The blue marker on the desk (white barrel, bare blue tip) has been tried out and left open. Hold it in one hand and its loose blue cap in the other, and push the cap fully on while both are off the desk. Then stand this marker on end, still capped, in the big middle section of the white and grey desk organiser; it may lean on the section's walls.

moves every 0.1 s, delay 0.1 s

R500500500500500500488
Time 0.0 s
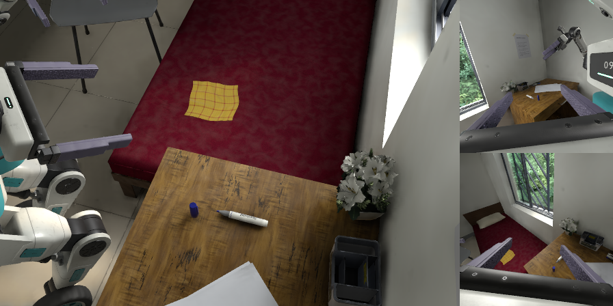C555 R452631366569550552547524415128e384648278 L413653454556507417417500444128e322700518

R508512498498501504500
R520531496495503510477
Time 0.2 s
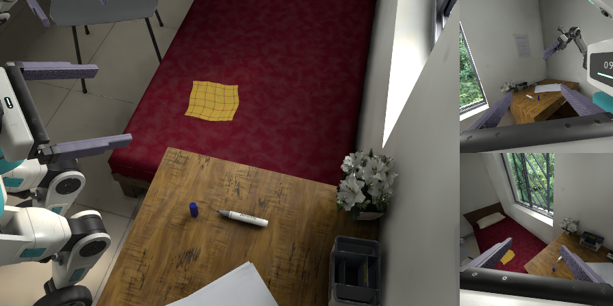C555 R453633365569552551546524415118e384647278 L413653454556507417417500444128e322700518

R528543495493504514500
R529546494493505515489
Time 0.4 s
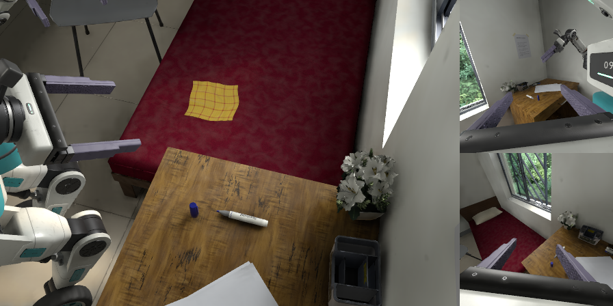C555 R460642365564561547541524412105e387644279 L413653454556507417417500444128e322700518

R529546493492505515500
R529545493492505515489
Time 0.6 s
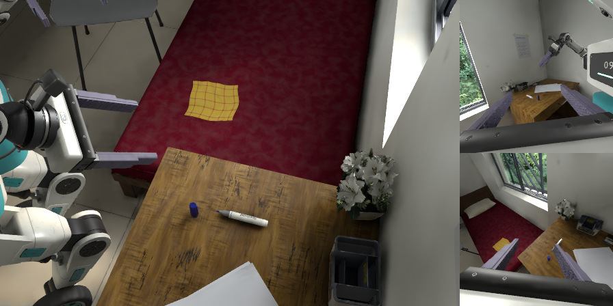C555 R466652363558571541535524409094e392641280 L413653454556507417417500444128e322700518

R528545494493507513500
R527543495493509510490
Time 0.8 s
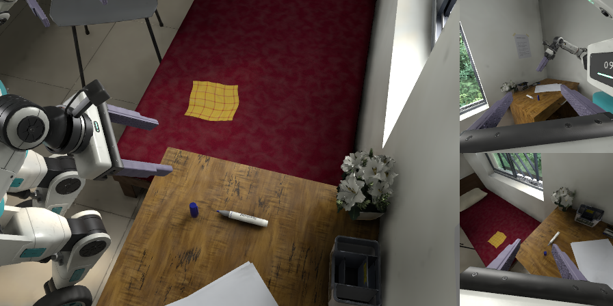C555 R472662362552578534529522407083e399639281 L413653454556507417417500444128e322700518

R525540497493512507500
R523538499493514503491
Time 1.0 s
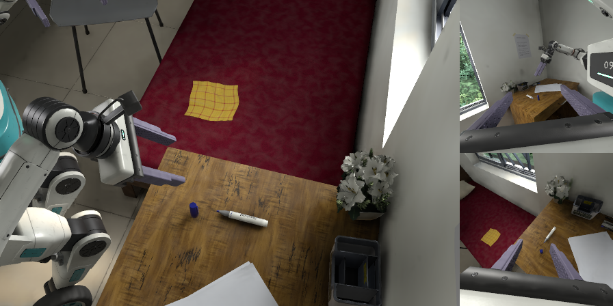C555 R477671361549583526520518404073e407640283 L413653454556507417417500444128e322700518

R522537500493516500500
R522536500494517499490
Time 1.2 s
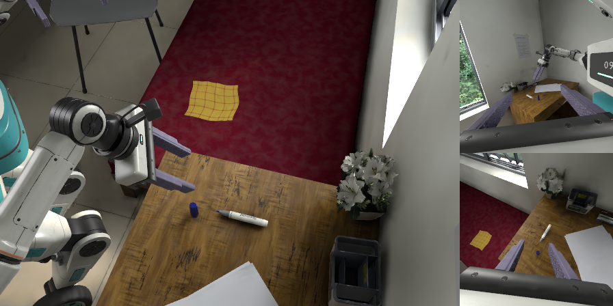C555 R482679361551584516508513401064e414642286 L413653454556507417417500444128e322700518

R522536500494517499500
R521536500494517499491
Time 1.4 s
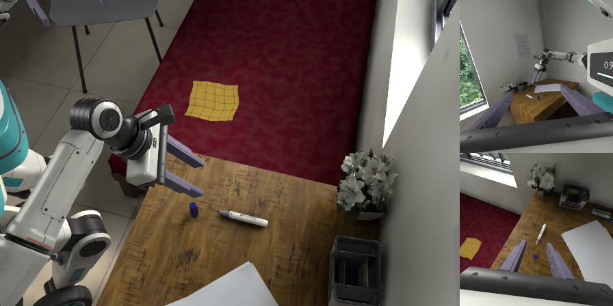C555 R487687361553585505495509401054e422646290 L413653454556507417417500444128e322700518

R520535501494516499500
R520535501494515499500e530521526
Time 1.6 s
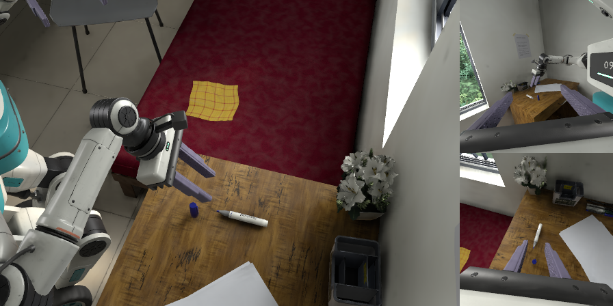C555 R492695361553585495483505402045e429651296 L413653454556507417417500444128e322700518

R519534502495512499500
R519532503497507499500
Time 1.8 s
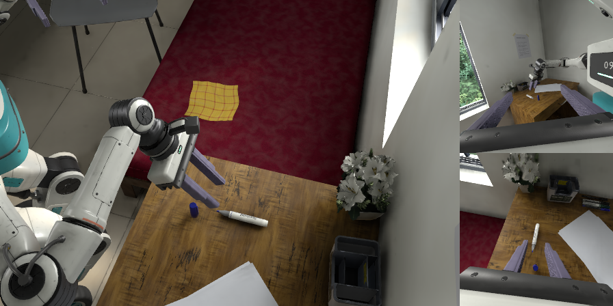C555 R496703362553584487474501404045e434655301 L413653454556507417417500444128e322700518

R513524502498503500500
R505510500
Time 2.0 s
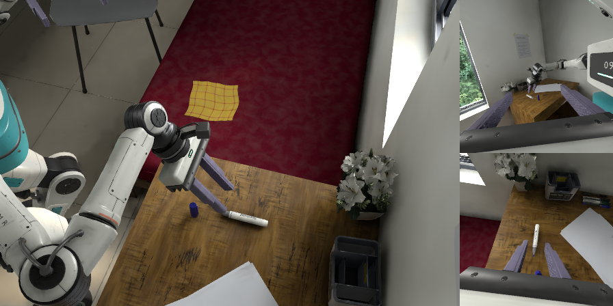C555 R499709362552584484471499404045e436658304 L413653454556507417417500444128e322700518

R500501500500500499500
hold
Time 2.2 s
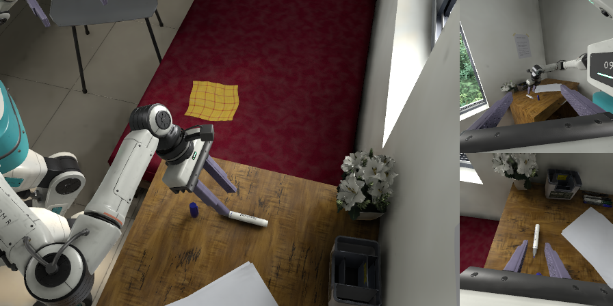C555 R499709362553583483471500404045e436658304 L413653454556507417417500444128e322700518

hold
R505510499
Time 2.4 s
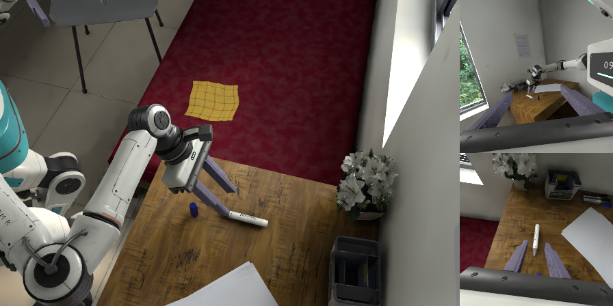C555 R499709362553583484471500404045e436658304 L413653454556507417417500444128e322700518

R512526497500499500500
R513535496
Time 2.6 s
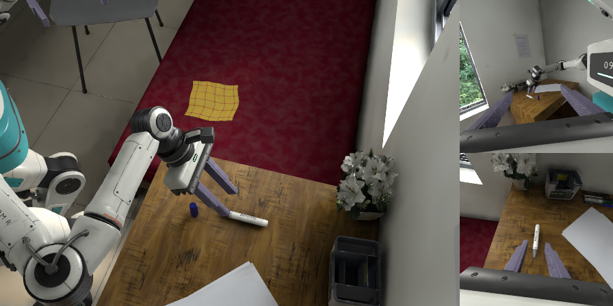C555 R502714362553583484471500404045e436659304 L413653454556507417417500444128e322700518

R510533496
R506521498
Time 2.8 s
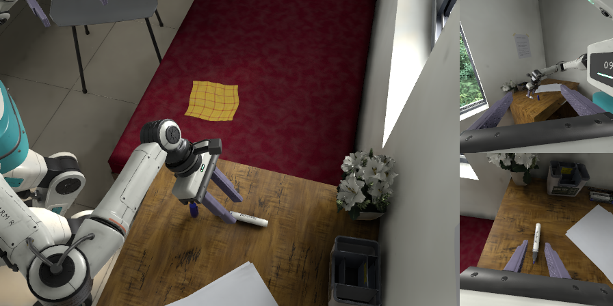C555 R504721361553583484471499404045e436661304 L413653454556507417417500444128e322700518

R502509499
R500502500
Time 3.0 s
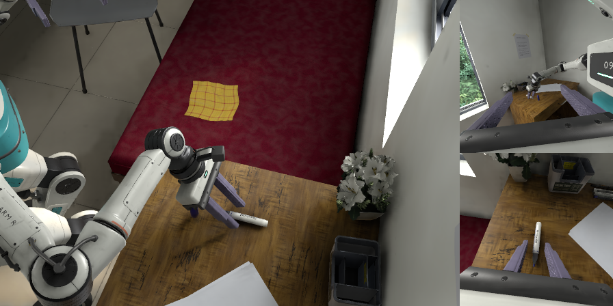C555 R505724361553583484472500404045e436662304 L413653454556507417417500444128e322700518

R500500500500500500460
R500500500500500500460
R500500500501500500460
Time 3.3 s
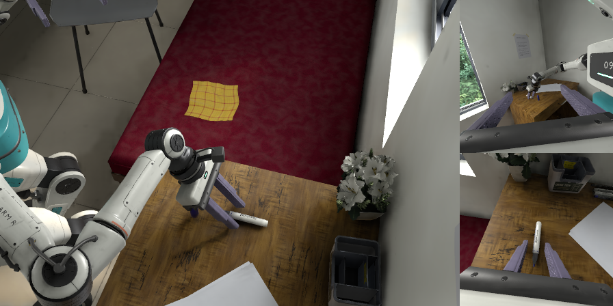C555 R505724361553583484472500404045e436662304 L413653454556507417417500444128e322700518

hold
R500499500500500500475
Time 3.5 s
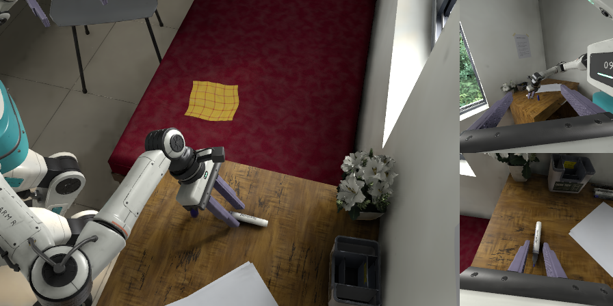C555 R505724361553583484472500404015e436662304 L413653454556507417417500444128e322700518

hold
hold
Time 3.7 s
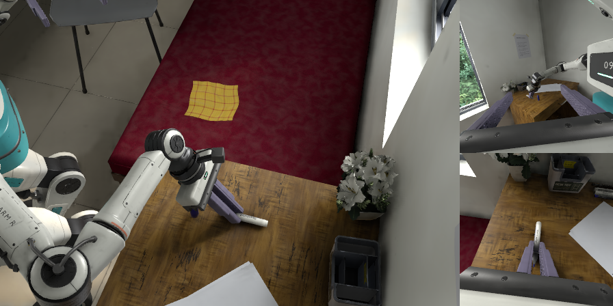C555 R505724361553583484472500404015e436662304 L413653454556507417417500444128e322700518

hold
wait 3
R500480500 L509501489505503495460
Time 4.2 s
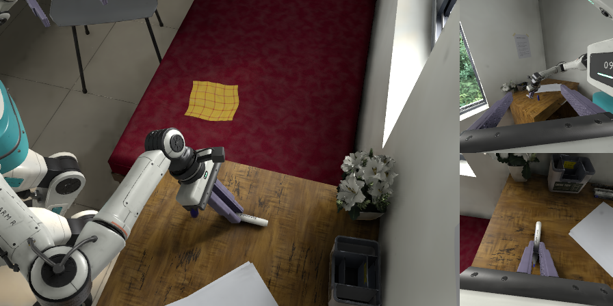C555 R505724361553583484472500404015e436662304 L413653454556507417417500444128e322700518

R499461501500498500500 L518501479509506490460
R494462504499492500500 L522501475511507489460
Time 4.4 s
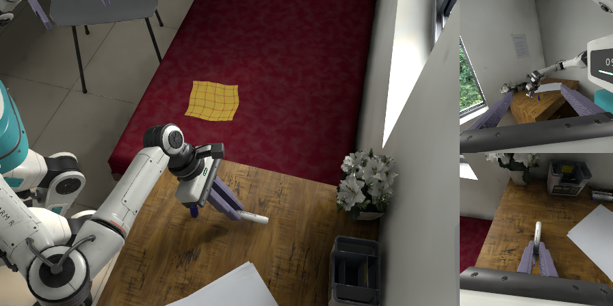C555 R504715361553583485473500404015e436660303 L417653449552508415415510448128e329700518

R489471507499486499500 L522502476511506489500
R486476509499483498500 L523502476511506489500
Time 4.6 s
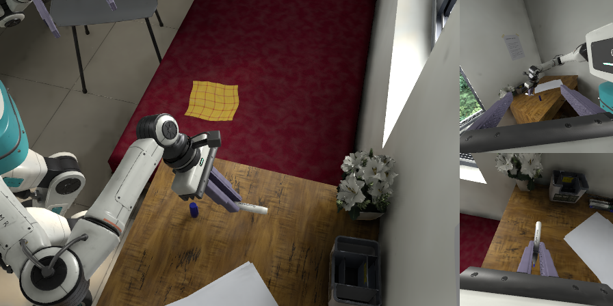C555 R502709362555583490483499402015e434657301 L422653444549512413414521454112e338699517

R485477510498483498500 L523502476511506488460
R484477510498483499500 L523502477511506488460
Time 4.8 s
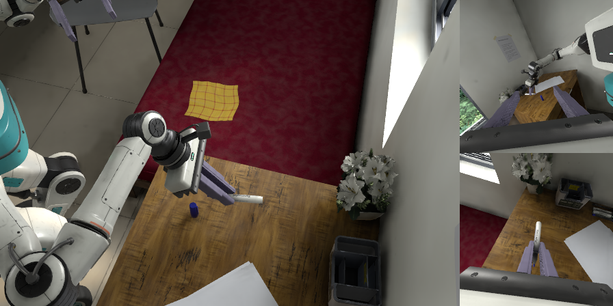C555 R499704364558581496495498400015e431654298 L427654439545515412414532461072e346697515

R484478511499482499500 L523502477511506489472
R483478511499482499500 L522502477511506489500
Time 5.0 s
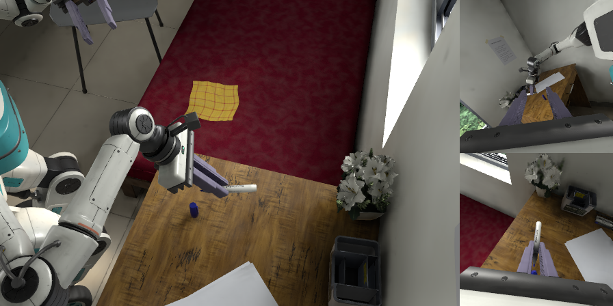C555 R495699367559581503509497400015e428651295 L432654434542518411415542468044e354695513

R483479512499483499500 L522503477511506489500
R483478512499483498500 L523503478511506489500
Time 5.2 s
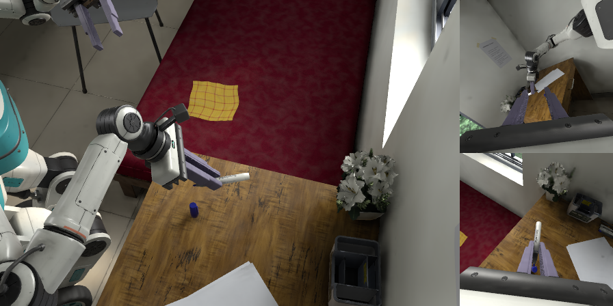C555 R491694369559580510522496403015e425649293 L437655429540522411418552476044e361692511

R483479512499482498500 L524503478511506488500
R482479512499482499500 L523503477511506488500
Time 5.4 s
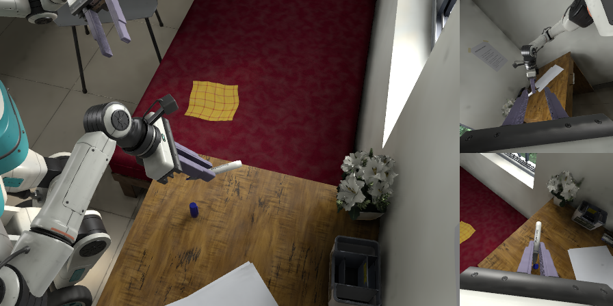C555 R487689372558579517535494406015e422646291 L442656424537526411422560485044e367689508

R482479512498483499500 L523503478511506489500
R483479512498483498500 L523503478511506489500
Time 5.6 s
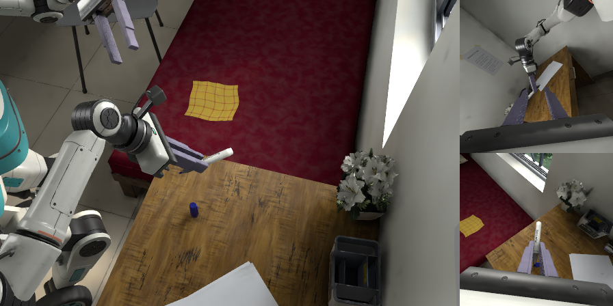C555 R483685374556579523546492412015e420645289 L447656419535531412427568494044e373685505

R483479513499482498500 L523503478511506489500
R482478513499482499500 L524504478511506489500
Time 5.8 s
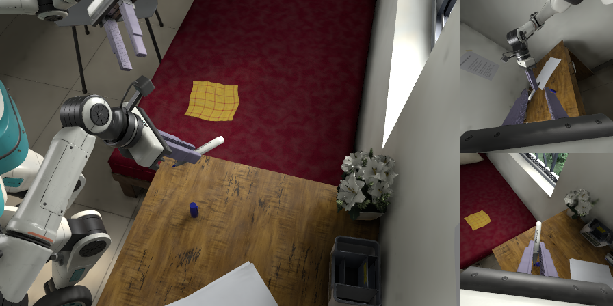C555 R480680377554579529558490419015e418644288 L453657414533535413432574504044e379681501

R482477512499482499500 L524504478511506488500
R483478512499483499500 L524504478511506488500e520482478
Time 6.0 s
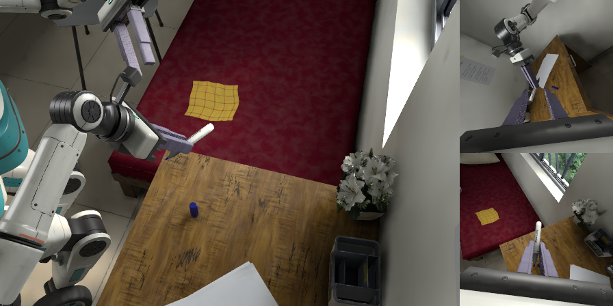C555 R476675380551578536568489428015e417643288 L458658409532540414440579514044e384676497

R484479512499483499500 L523503478511505489500e519481477
R485480511499484499500 L521503480510505490500
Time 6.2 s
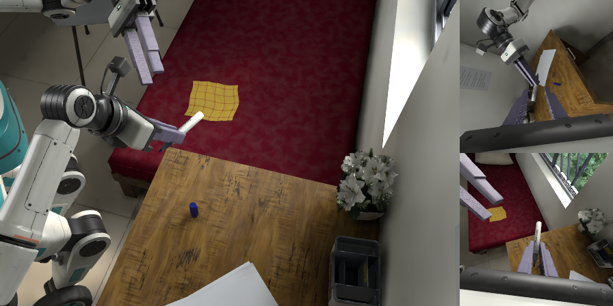C555 R472670382547578541577488437015e417643288 L463659404532544416447582523044e388672492

R487483509499486499500 L519504483508505491500
R491489506499491499500 L512502490505503494500
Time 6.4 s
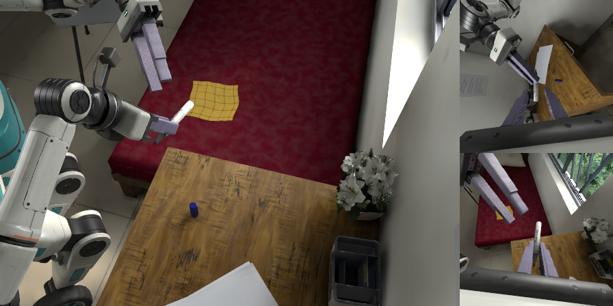C555 R469666384543578545583487446015e418643288 L467660400531547418454583531044e391668488

R496495503499496499500 L506501495502501497500
hold
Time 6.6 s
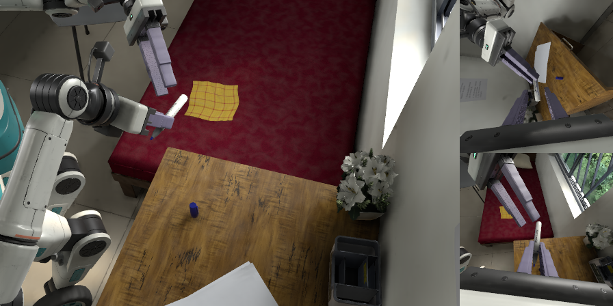C555 R468665385541578546585485449015e418643289 L469660399531548418456584533044e392667486

hold
R500500500 L500500500500499500500
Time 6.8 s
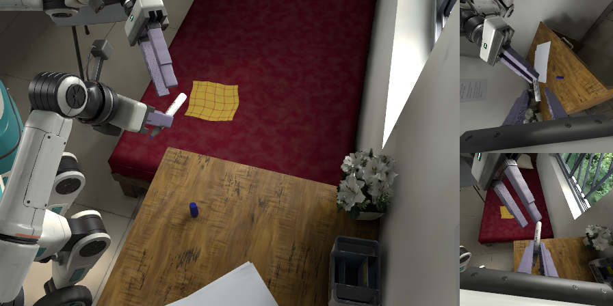C555 R468665385542578546585485449015e419643289 L469660399532548418457584533044e392667486

hold
hold
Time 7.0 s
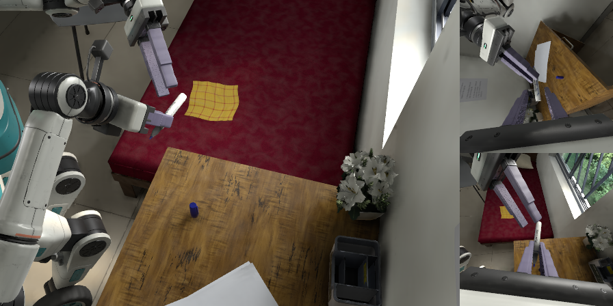C555 R468665385542578546585485449015e419643289 L469660399532548419456584533044e392667486

L503504493
L506509485
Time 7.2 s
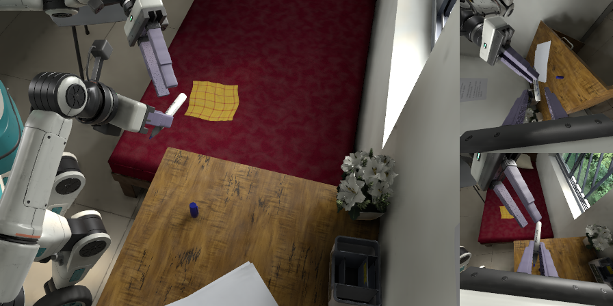C555 R468665385542578546585485449015e419643289 L469660398532548419456584532044e392667486

L507511481
L507511483
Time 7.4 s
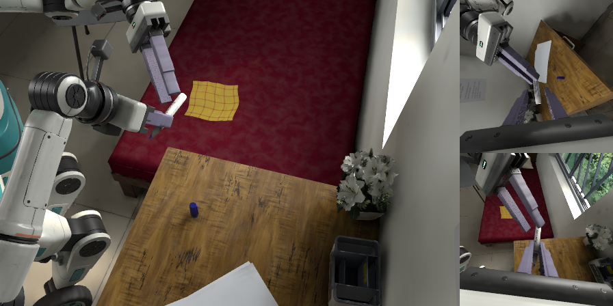C555 R468665385542578546585485449015e419643289 L471663394532548419456584532044e393667483

L504507489
hold
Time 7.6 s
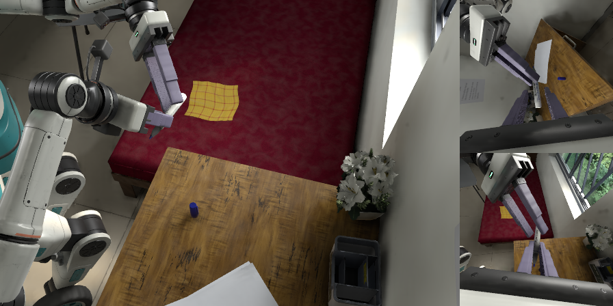C555 R468665385542578546585485449015e419643289 L472665391532548419456584533044e394668481

hold
L500499501500501500460
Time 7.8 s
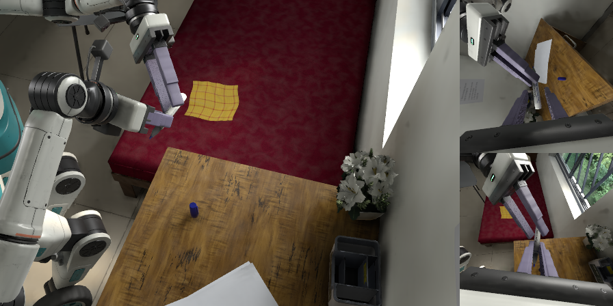C555 R468665385542578546585485449015e419643289 L472665391532548419456584532044e394668481

L500499500500501500460
L500500500500500500460
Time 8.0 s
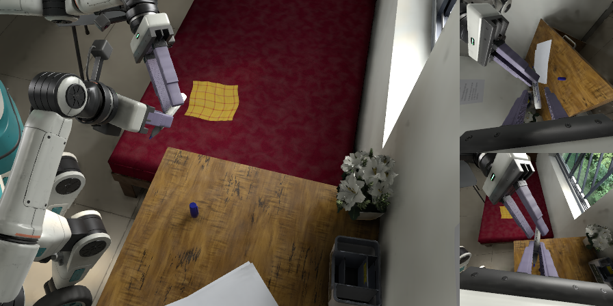C555 R468665385542578546585485449015e419643289 L472665391531548418457584533044e394667480

L500500500
hold
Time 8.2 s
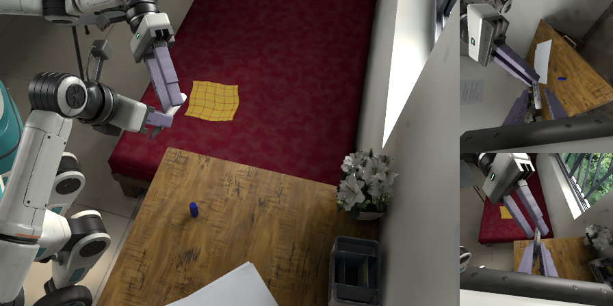C555 R468665385542578546585485449014e419643289 L472665391532548418457584533023e394667481

L500500500500500500476
hold
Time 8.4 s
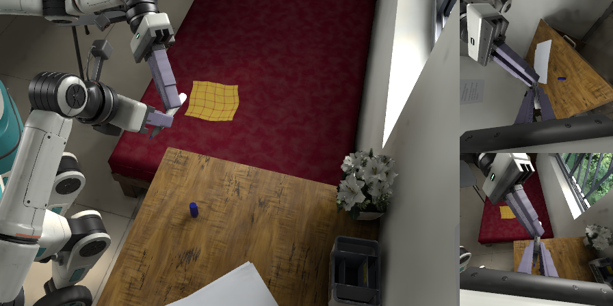C555 R468665385542578546585485449014e419643289 L472665391532548418457584533015e394667481

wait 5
R500500500500499500521
hold
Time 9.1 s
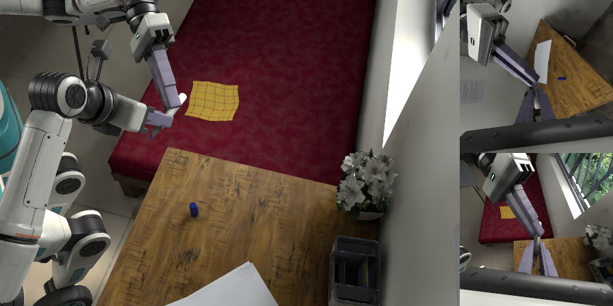C555 R468665385541578546585485449014e418643289 L472665391532548418456584533015e394667481

hold
hold
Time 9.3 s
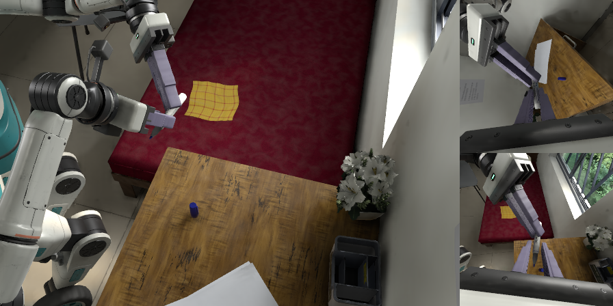C555 R468665385541578547585485449035e418643289 L472665391532548418457584533015e394667481

hold
hold
R497490497500500500508
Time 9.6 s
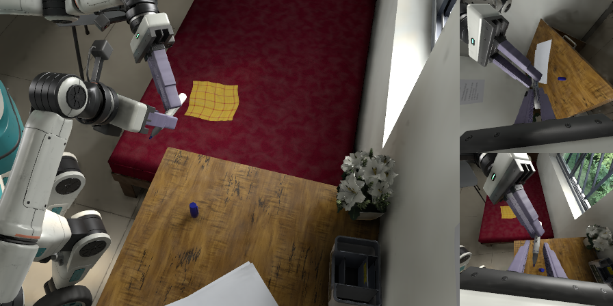C555 R468665385541578547585485449035e418643289 L472665391532548418457584533015e394667481

R490471491
R492479488502503500500 L502502498497498503500
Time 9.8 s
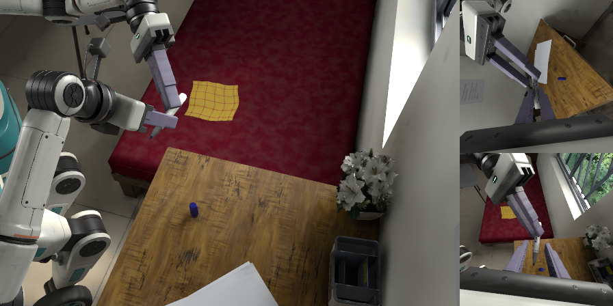C555 R466659383541578547585485449043e419643289 L472665391532548418457584533015e394667481

R504515488504508501500e470493485 L504507496494494508500
R513543484505511501500e453490480 L506511493491491511500
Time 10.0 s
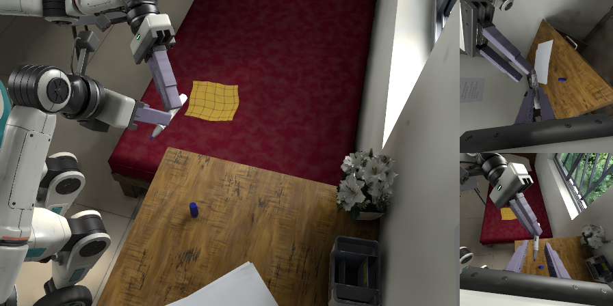C555 R466661381543577546582487444043e413642286 L473666390532546418451583527015e393669480

R514549479505511500500 L506512493491490512500
R511545473505511499500 L505512493491490512500
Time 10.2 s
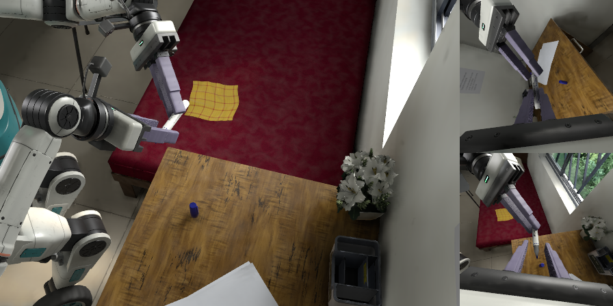C555 R470672376547576546577490437043e402639282 L474669389534544417442579517015e393672479

R509542467506511500500 L506512493490490512500
R507542466506512500500 L506512493490490513500
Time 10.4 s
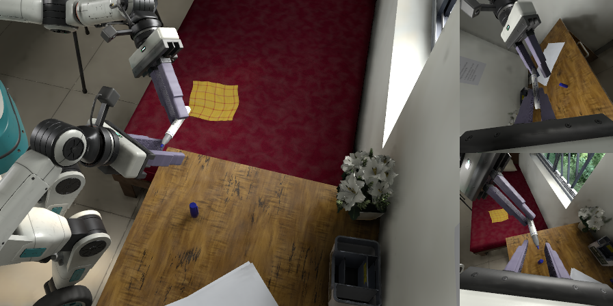C555 R472681370551573545572493431043e392636280 L475671387537541416434574507015e392675478

R506545470505512500500 L506512494491490513500
R505546479505511500500e488498500 L506512494491490512500
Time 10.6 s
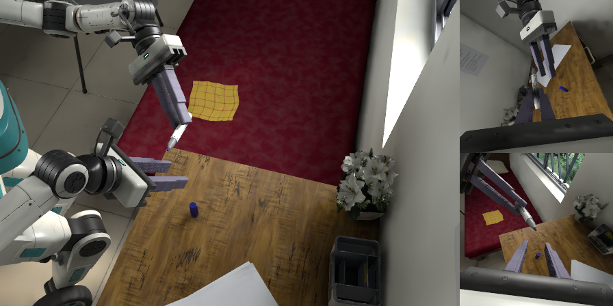C555 R473691363555572543565496424043e385634280 L477674386539539417426568497015e391678477

R504545489504510500500e502507499 L506512493490490512500
R503534496503508500500 L506511493491491511500
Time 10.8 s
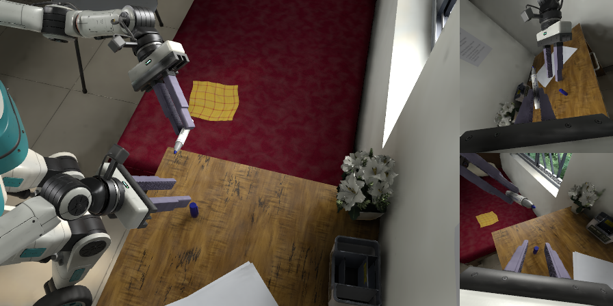C555 R474701360558570541559499419043e385635279 L478676384542536417421560486015e390681476

R502519499 L506510494492492510500e496512491
R501507499500502500500 L504508496494494508500e496509492
